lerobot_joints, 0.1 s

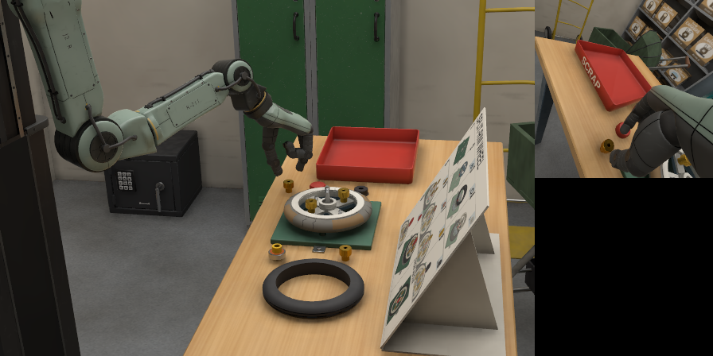R joints -69 1 101 -14 -68 23, 292 466 66, 0 0 -100, 69 73 0, 17, tips 19 31 149, 20 81 150, 8 52 87, -13 48 79. Torso joints 828. Camera 1049 -1080 804, -42 81 -41, 89 45 -5
{"j1.pos": -68.8, "j2.pos": 1.5, "j3.pos": 101.3, "j4.pos": -14.3, "j5.pos": -68.2, "j6.pos": 23.4, "grip.pos": 14, "thumb_x.pos": 19.2, "thumb_y.pos": 30.7, "thumb_z.pos": 148.8, "index_x.pos": 20.2, "index_y.pos": 81.5, "index_z.pos": 150.2, "middle_x.pos": 8.2, "middle_y.pos": 51.5, "middle_z.pos": 86.9, "ring_x.pos": -13.4, "ring_y.pos": 48.2, "ring_z.pos": 79.3, "t1.pos": 827.6}

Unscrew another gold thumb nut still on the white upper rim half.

{"j1.pos": -68.4, "j2.pos": 1.1, "j3.pos": 106.5, "j4.pos": -20.6, "j5.pos": -76.2, "j6.pos": 33.5, "grip.pos": 14, "thumb_x.pos": 19.2, "thumb_y.pos": 30.9, "thumb_z.pos": 148.8, "index_x.pos": 20.2, "index_y.pos": 81.2, "index_z.pos": 150.1, "middle_x.pos": 8.2, "middle_y.pos": 51.6, "middle_z.pos": 88.6, "ring_x.pos": -13.4, "ring_y.pos": 48.7, "ring_z.pos": 79.0, "t1.pos": 827.5}
